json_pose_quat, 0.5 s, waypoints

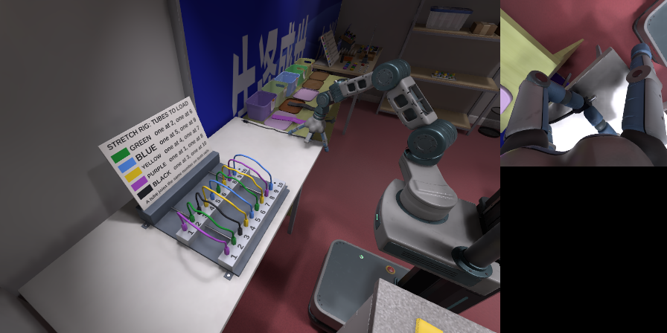R 554 -328 796, 16 0 -99, 1 100 0, 8, tips 0 -13 127, 108 0 151, 0 14 127, -111 0 149. Base. Camera 326 731 1515, 37 -66 -66, -87 -49 1
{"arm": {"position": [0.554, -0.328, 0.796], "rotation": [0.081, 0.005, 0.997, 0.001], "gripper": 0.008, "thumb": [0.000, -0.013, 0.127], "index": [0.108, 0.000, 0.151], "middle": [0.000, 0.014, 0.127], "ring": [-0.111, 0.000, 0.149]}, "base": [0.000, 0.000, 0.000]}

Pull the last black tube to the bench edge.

{"arm": {"position": [0.512, -0.318, 0.822], "rotation": [0.096, 0.001, 0.995, 0.003], "gripper": 0.000, "thumb": [0.000, -0.009, 0.124], "index": [0.100, 0.000, 0.155], "middle": [0.000, 0.007, 0.122], "ring": [-0.103, 0.000, 0.154]}}
